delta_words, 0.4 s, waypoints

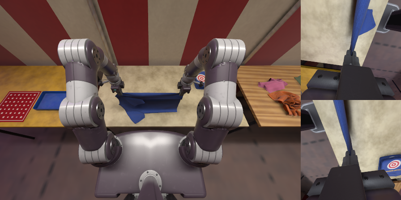R 221 662 434, 0 100 1, 1 -1 100, 4. L -215 662 437, 0 100 -1, 1 -1 -100, 4. Base. Head 0 60. Camera 916, 0 87 50, 100 0 0

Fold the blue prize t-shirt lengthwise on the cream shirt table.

R down 2 away 5 tipaway 0 close 3 L down 2 away 5 tipaway 0 close 4 B571500500
